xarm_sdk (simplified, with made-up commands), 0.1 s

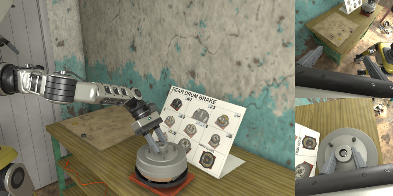R 22 -726 140, -32 -56 -77, -87 50 0, 41. L 411 120 389, -7 -77 -64, -98 16 -9, 110. Base. Camera -826 -841 631, 93 17 -34, 18 -98 -2
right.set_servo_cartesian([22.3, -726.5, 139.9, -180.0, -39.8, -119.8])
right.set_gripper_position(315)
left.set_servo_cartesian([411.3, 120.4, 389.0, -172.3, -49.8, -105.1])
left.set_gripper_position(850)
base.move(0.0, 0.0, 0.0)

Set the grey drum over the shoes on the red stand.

right.set_servo_cartesian([23.0, -723.9, 135.2, -180.0, -40.8, -119.7])
right.set_gripper_position(237)
left.set_servo_cartesian([411.1, 123.1, 388.8, -172.2, -49.9, -105.2])
